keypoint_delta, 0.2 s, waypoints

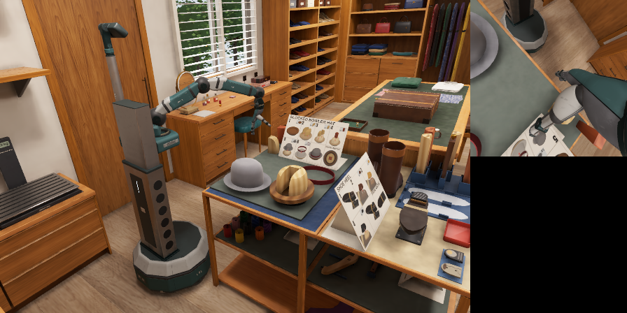R 142 695 1906, 51 80 -32, -68 60 42, 96, tips 13 -6 124, 25 136 105, 4 143 112. Base. Camera 1698, -3 42 91, 100 6 0

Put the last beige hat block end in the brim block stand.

R500500499500500500500499501t500500500i501501498m500500500 B548500501
